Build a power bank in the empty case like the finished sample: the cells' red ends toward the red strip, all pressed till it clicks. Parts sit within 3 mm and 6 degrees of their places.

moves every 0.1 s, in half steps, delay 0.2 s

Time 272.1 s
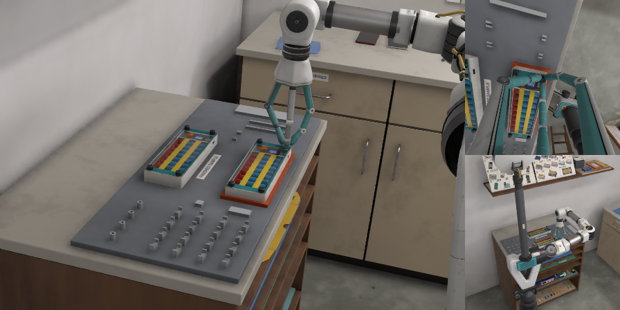C525 R544676640500600500583500445008t500491699i510506699m491506699e632606626

hold
hold
R501498499500500500500
hold
hold
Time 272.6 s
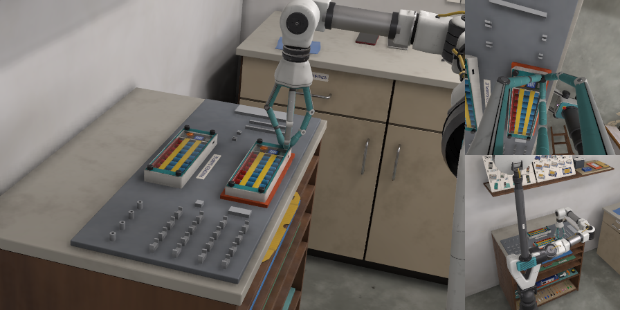C525 R544676640500600501583500445008t500491699i510506699m491506698e632606626

hold
R501498499
hold
hold
R501498496
hold
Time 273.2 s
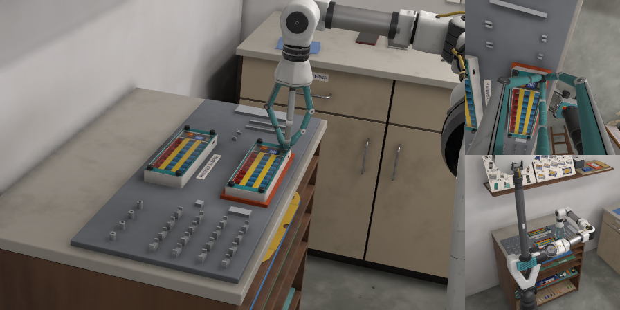C525 R544676640500600501583500445008t500491699i510506699m491506699e633606626

R501498499
hold
hold
hold
Rt500507497i489494495m510495496
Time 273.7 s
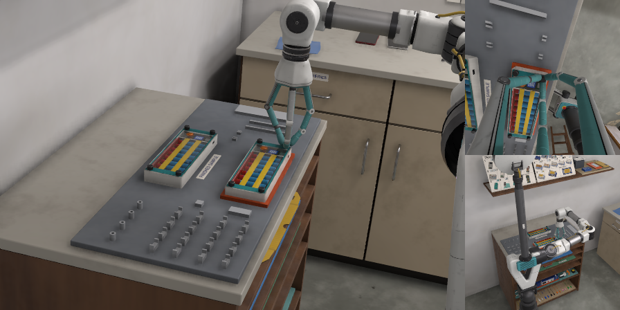C525 R544676640500600500583500445008t500491699i510506699m491506699e633606626

Rt500501500i498499500m502499500
Rt500499500i501500500m499500500
Rt500498500i501501500m499501500
Rt500498500i502501500m499501500
Rt500498500i502501500m498501500
R501496496t500498500i502501500m498501500
Rt500498500i500500499
Rt500497500i500499500
Ri501500500
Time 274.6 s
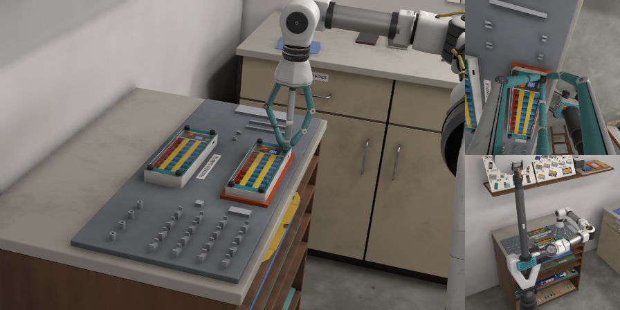C525 R544676640500600501583500445016t500487699i513508699m488508699e633606626

Rm499500500
R503496497
R504492496
R506484494
R504480496
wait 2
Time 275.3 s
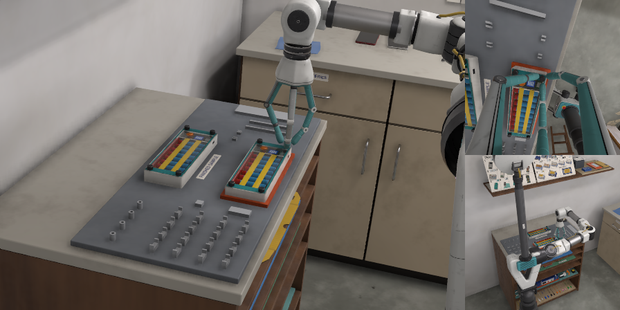C525 R545675640500600501583500445019t500484699i514508699m486508699e633606626

hold
R499490496
R499486496497500500500
hold
hold
hold
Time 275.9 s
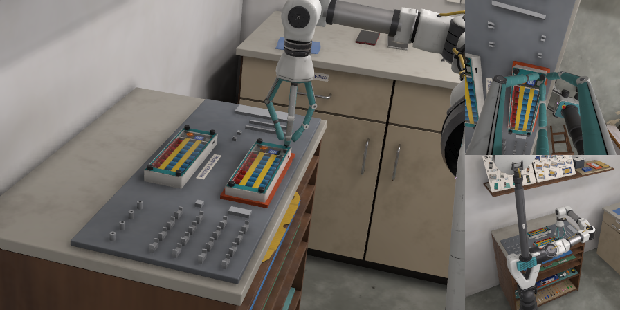C525 R545673640500600500583500445019t500484699i514508699m486508699e633606626

hold
hold
hold
R501496499
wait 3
Rt500505500i497498500m504498500
hold
Rt500505500i497498500m504498500
Rt500505500i497498500m504498500
